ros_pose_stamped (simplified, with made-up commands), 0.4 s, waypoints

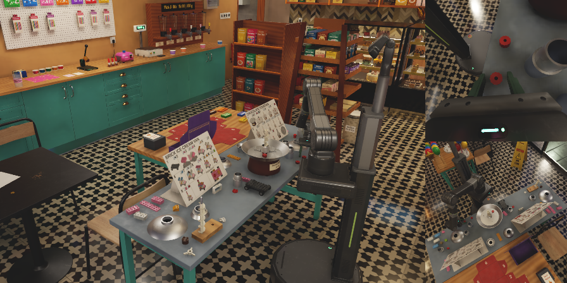R 155 -428 18, 6 61 -79, 100 -9 0, 48. Base. Camera 130 1826 1093, 26 -87 -41, -96 -29 0
pose: {position: {x: 0.1552, y: -0.4278, z: 0.0183}, orientation: {x: -0.699, y: -0.637, z: -0.241, w: 0.217}}
gripper: {position: 0.0481}
base: {forward: 0.0000, left: 0.0000, turn_left: 0.000}

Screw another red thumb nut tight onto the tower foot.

pose: {position: {x: 0.1552, y: -0.4274, z: 0.0174}, orientation: {x: -0.700, y: -0.637, z: -0.240, w: 0.216}}
gripper: {position: 0.0081}
base: {forward: -0.0001, left: -0.0002, turn_left: 0.000}
